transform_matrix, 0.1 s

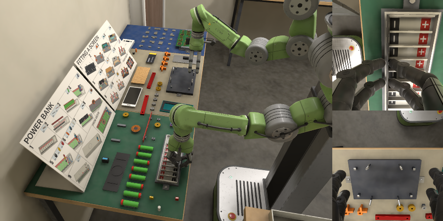R 447 -335 138, 0 0 -100, 0 100 0, 126, tips 18 -74 147, 18 74 147, -18 74 147, -18 -74 147. L 460 209 30, 1 0 -100, 100 -4 1, 4, tips 19 9 146, 18 -11 147, -18 -11 147, -18 10 146. Base. Camera 433 826 899, 10 -71 -69, -99 -15 1
right matrix: -1.000 0.000 -0.002 0.447 0.000 1.000 0.000 -0.335 0.002 0.000 -1.000 0.138; gripper: 0.126; thumb: 0.018 -0.074 0.147; index: 0.018 0.074 0.147; middle: -0.018 0.074 0.147; ring: -0.018 -0.074 0.147
left matrix: 0.041 0.999 0.007 0.460 0.999 -0.041 -0.004 0.209 -0.004 0.008 -1.000 0.030; gripper: 0.004; thumb: 0.019 0.009 0.146; index: 0.018 -0.011 0.147; middle: -0.018 -0.011 0.147; ring: -0.018 0.010 0.146
base: 0.000 0.000 0.000

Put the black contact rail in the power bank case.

right matrix: -1.000 0.000 -0.001 0.447 0.000 1.000 0.000 -0.335 0.001 0.000 -1.000 0.138
left matrix: 0.041 0.999 0.007 0.460 0.999 -0.041 -0.005 0.209 -0.005 0.008 -1.000 0.030; gripper: 0.013; thumb: 0.019 0.016 0.146; index: 0.018 -0.014 0.147; middle: -0.018 -0.013 0.147; ring: -0.018 0.014 0.146
